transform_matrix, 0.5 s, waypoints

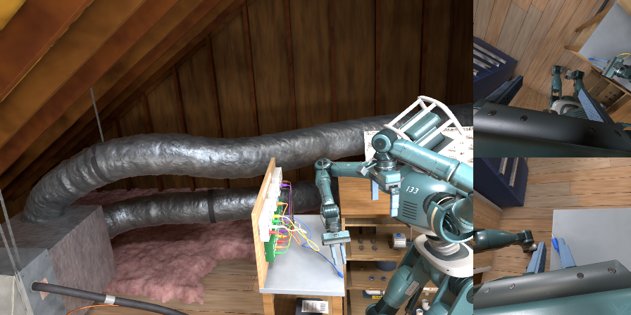R 371 -33 62, 5 58 -81, 100 -10 -1, 25. L 331 250 448, 0 0 -100, 0 -100 0, 110. Base. Camera 886 1316 1038, -10 -94 -32, -98 14 -11
right matrix: 0.083 0.995 0.050 0.371 0.807 -0.096 0.583 -0.033 0.585 -0.008 -0.811 0.062; gripper: 0.025
left matrix: 1.000 0.000 0.001 0.331 0.000 -1.000 0.000 0.250 0.001 0.000 -1.000 0.448; gripper: 0.110
base: 0.000 0.000 0.000

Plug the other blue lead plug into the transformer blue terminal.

right matrix: -0.065 0.997 -0.044 0.377 0.809 0.078 0.582 -0.025 0.584 0.002 -0.812 0.019
left matrix: 1.000 0.000 0.000 0.331 0.000 -1.000 -0.001 0.250 0.000 0.001 -1.000 0.448
